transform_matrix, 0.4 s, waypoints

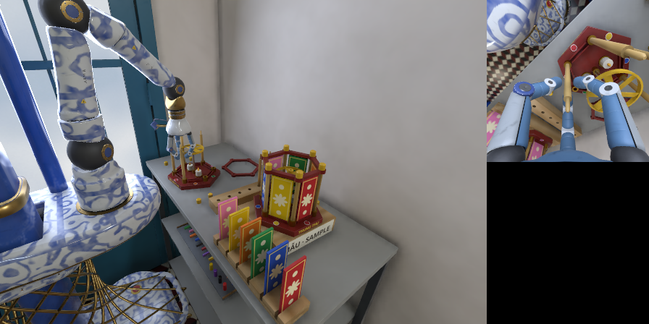R 344 63 148, 0 0 -100, 94 34 0, 22, tips 0 -19 146, 16 9 146, -17 10 146. Base. Camera 55 -745 542, 52 72 -46, 81 -58 2
matrix: -0.343 0.940 0.001 0.344 0.940 0.343 0.001 0.063 0.001 0.002 -1.000 0.148; gripper: 0.022; thumb: 0.000 -0.019 0.146; index: 0.016 0.009 0.146; middle: -0.017 0.010 0.146
base: 0.000 0.000 0.000

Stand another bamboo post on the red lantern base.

matrix: -0.343 0.939 0.001 0.346 0.939 0.343 0.001 0.060 0.001 0.001 -1.000 0.209; gripper: 0.023; thumb: 0.000 -0.020 0.146; index: 0.016 0.010 0.146; middle: -0.017 0.010 0.147
